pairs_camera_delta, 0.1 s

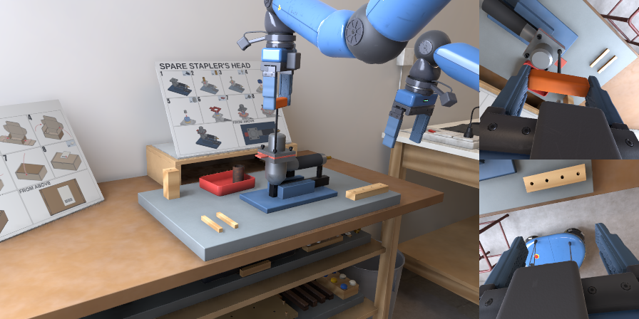R 401 -50 1025, -13 90 42, 84 -13 53, 94. L 89 -134 977, -2 96 27, -49 22 -84, 75. Base. Camera 419, 2 -96 -27

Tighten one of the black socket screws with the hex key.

R: position x=+0 y=+0 z=+0 | L: position x=+0 y=+0 z=+0 rotation rx=-0.5 ry=+21.2 rz=+5.8 grip=-10 | base forward=+0 left=+0 turn_left=+0.0
